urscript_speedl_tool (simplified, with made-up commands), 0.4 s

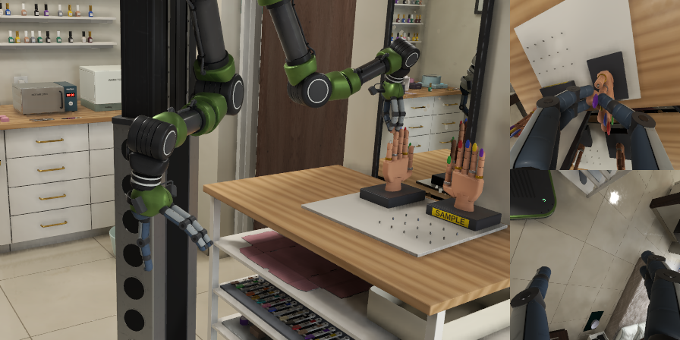R -140 495 1143, 46 87 -19, 80 -50 -33, 126, tips 0 -75 146, 12 74 147, -12 74 147. L 454 378 1947, 5 98 -20, -27 21 94, 6, tips 0 12 145, 12 -11 146, -12 -13 146. Base. Camera 637, 1 27 96, 100 -4 0

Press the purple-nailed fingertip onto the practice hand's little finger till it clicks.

right: speedl(in_tool([0.000, 0.000, 0.000, 0.00, 0.00, 0.00]), a=5)
right: rq_move(0)
right: set_thumb([0.000, 0.000, 0.000])
right: set_index([0.000, 0.000, 0.000])
right: set_middle([0.000, 0.000, 0.000])
left: speedl(in_tool([0.002, 0.004, 0.012, 0.01, -0.02, -0.02]), a=5)
left: rq_move(255)
left: set_thumb([0.000, 0.000, 0.000])
left: set_index([0.000, 0.000, 0.000])
left: set_middle([0.000, 0.000, 0.000])
set_base([0.000, 0.000, 0.000])
